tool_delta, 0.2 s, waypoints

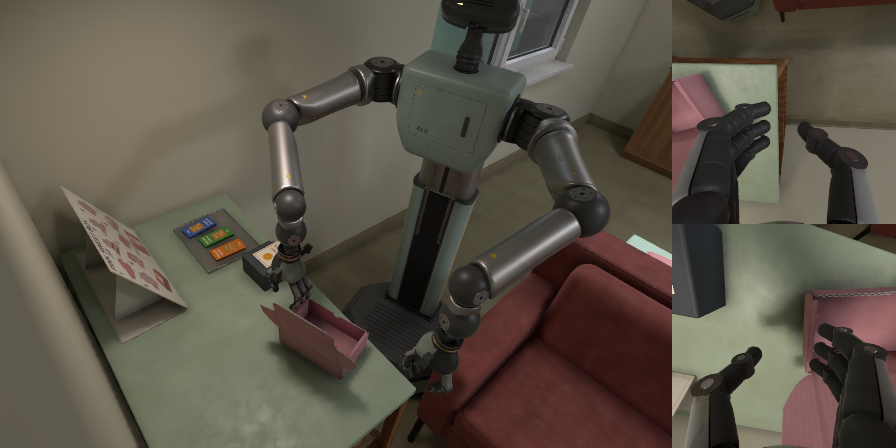R -77 934 769, -6 100 -2, 85 4 -52, 61, tips 0 -35 145, 23 47 149, 0 43 148, -23 38 148. L 263 884 501, -8 100 3, 58 7 -81, 31, tips 0 25 145, 23 -24 146, 0 -24 146, -23 -23 147. Base. Camera 1824, 4 65 75, 100 -7 0

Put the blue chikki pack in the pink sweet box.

R517468484499500488514t500487500i500500498m500504498r500508499 L502499498500500500501t500500500i500499500m500500500r500500500 B500500500
